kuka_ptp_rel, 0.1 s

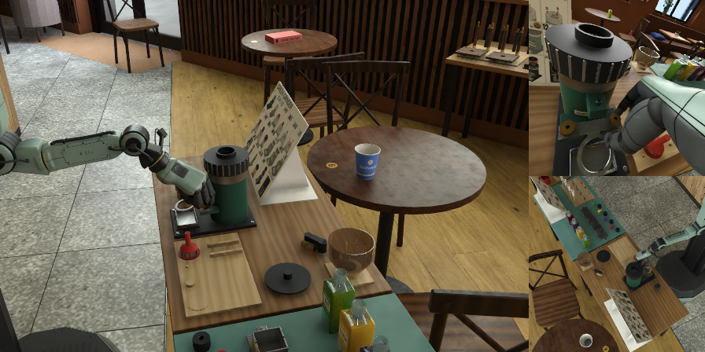R joints 7 -6 104 -5 -58 37, 568 -42 898, 18 25 -95, 81 -59 0, 23, tips 19 27 149, 20 87 150, 8 52 89, -13 48 79. Torso joints 796. Base. Camera 446 -1311 1680, 21 85 -49, 97 -25 -1

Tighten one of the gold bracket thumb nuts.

PTP_REL {A1 0.78, A2 -1.28, A3 1.13, A4 0.60, A5 0.22, A6 -0.91}
GRIP(21.9)
